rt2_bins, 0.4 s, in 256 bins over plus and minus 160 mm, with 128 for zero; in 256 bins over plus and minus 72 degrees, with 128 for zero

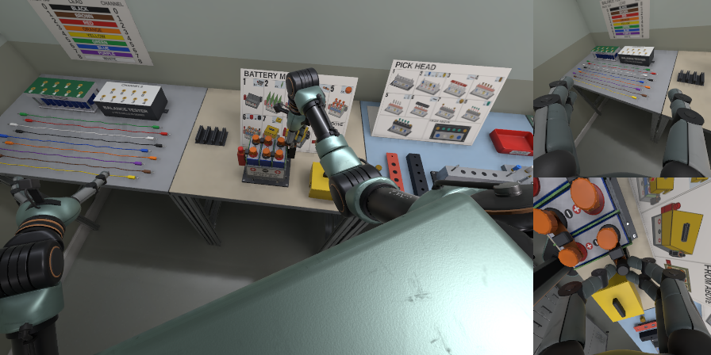R 573 -324 156, 0 -1 -100, 62 -79 1, 14, tips 0 -17 145, 12 15 146, -12 12 146. L 530 282 348, 93 4 -37, -5 -97 -25, 126, tips 0 75 145, 12 -74 147, -12 -74 147. Base. Camera 116 -27 800, 47 -20 -86, -39 -92 0

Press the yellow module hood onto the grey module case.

0 116 121 153 128 128 132 197 128 125 128 128 132 128 128 135 128 128 128 128 128 128 128 0 128 128 128 128 128 128 128 128 128 128 128 128
